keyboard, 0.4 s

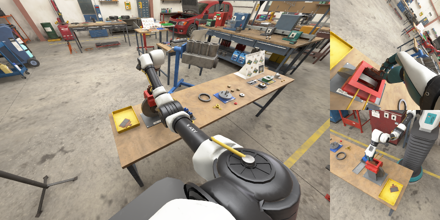R -86 409 689, 9 99 5, -48 0 88, 0, tips 15 39 124, 24 54 125, 6 55 125, -10 41 56, -22 42 51. Base. Head -35 44. Camera 748, 0 71 71, 100 0 0

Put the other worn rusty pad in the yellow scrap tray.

> a11 r50 s2 i1 q2 ring -1 2 0
